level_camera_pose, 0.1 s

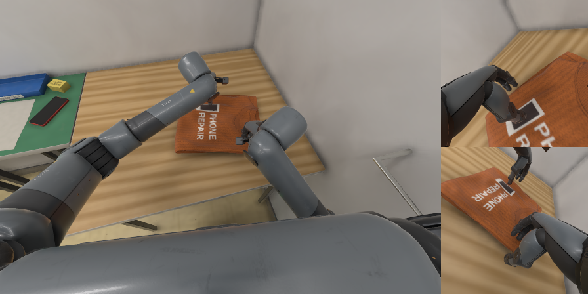R 94 494 288, -6 99 -15, -9 14 99, 45, tips 17 16 124, 26 77 125, 6 78 124, -15 78 121. L -38 501 538, 6 100 0, -10 0 -100, 60, tips 17 -8 124, 27 -85 125, 6 -85 125, -16 -85 121. Base. Camera 564, 0 86 50, 100 0 0
R524624322494599485491514599045t500500500i500500500m500500500r500500500 L491625385506600500490500400060t500500500i500500500m500500500r500500500 B500500500

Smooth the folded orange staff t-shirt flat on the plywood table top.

R523626321494599485491514599045 L493627385506600500490500400060i500499500r500501501
